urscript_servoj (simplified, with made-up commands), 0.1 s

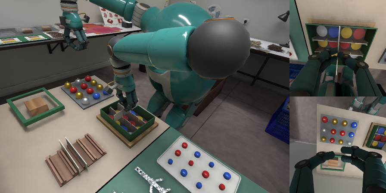R joints 116 75 -74 114 107 -92 -48, 445 -193 239, 0 0 -100, -41 91 0, 13, tips 0 -15 130, 12 15 130, -12 15 130. L joints 113 57 -91 124 -83 76 12, 356 102 95, -12 4 -99, 21 -98 -7, 0, tips 0 7 145, 12 -7 147, -12 -7 146. Torso joints 417. Base. Camera 601 502 478, -52 -63 -58, -81 58 10
right: servoj([2.0237, 1.3050, -1.3000, 1.9911, 1.8743, -1.6108, -0.8454])
right: rq_move(229)
right: set_thumb([0.000, -0.015, 0.130])
right: set_index([0.012, 0.015, 0.130])
right: set_middle([-0.012, 0.015, 0.130])
left: servoj([1.9647, 0.9870, -1.5860, 2.1721, -1.4414, 1.3243, 0.2097])
left: rq_move(255)
left: set_thumb([0.000, 0.007, 0.145])
left: set_index([0.012, -0.007, 0.147])
left: set_middle([-0.012, -0.007, 0.146])
set_torso([0.417])
set_base([0.000, 0.000, 0.0000])

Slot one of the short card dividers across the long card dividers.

right: servoj([2.0234, 1.3048, -1.3002, 1.9901, 1.8741, -1.6107, -0.8462])
left: servoj([1.9620, 0.9710, -1.6035, 2.2021, -1.5094, 1.3162, 0.2695])
left: set_thumb([0.000, -0.002, 0.141])
left: set_index([0.012, 0.001, 0.143])
left: set_middle([-0.012, 0.000, 0.143])
set_base([0.000, 0.000, 0.0002])
